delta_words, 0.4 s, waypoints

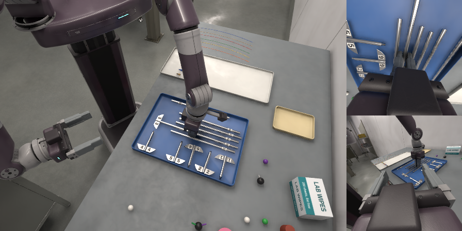R -244 538 319, 87 1 50, 50 -1 -87, 94. L 72 701 397, -1 100 1, 37 0 93, 13. Base. Camera 717, 0 83 56, 100 0 0

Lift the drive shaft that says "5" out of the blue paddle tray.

R right 0 L down 4 away 1 tipaway 0 B500500500
